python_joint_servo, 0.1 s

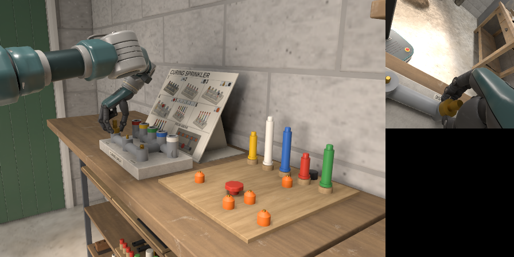R joints 110 63 -126 54 -38 96 68, 495 -460 81, -1 0 -100, -14 99 0, 20, tips 9 29 123, 25 61 125, 7 67 126, -10 43 56, -22 42 51. Torso joints 625. Base. Camera -562 -399 322, 93 -29 -23, -30 -95 0
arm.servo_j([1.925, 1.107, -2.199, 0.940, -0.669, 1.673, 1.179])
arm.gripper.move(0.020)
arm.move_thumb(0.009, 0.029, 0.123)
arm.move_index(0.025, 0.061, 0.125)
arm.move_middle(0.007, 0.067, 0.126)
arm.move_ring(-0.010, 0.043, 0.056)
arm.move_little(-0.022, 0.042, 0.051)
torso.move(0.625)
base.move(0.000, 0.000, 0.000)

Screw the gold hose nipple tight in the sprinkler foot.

arm.servo_j([1.961, 1.231, -2.145, 1.089, -0.715, 1.486, 1.479])
arm.gripper.move(0.005)
arm.move_thumb(0.020, 0.046, 0.118)
arm.move_index(0.023, 0.056, 0.123)
arm.move_middle(0.006, 0.056, 0.122)
arm.move_little(-0.021, 0.042, 0.051)
